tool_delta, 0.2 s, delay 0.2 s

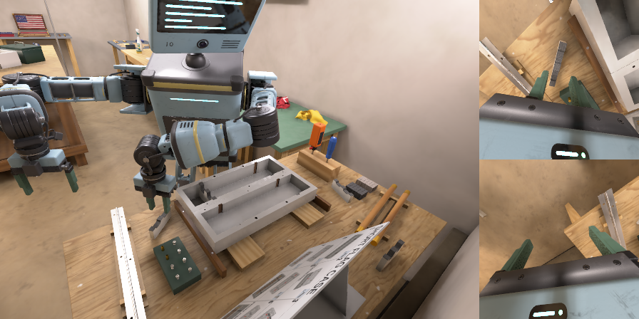R -523 485 542, 0 100 -1, 98 0 18, 110. L -219 548 550, 0 100 1, 97 0 -23, 41. Base. Camera 643, 3 54 84, 100 -6 0

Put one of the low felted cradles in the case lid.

R500500500 L500500513500499501500 B500500500
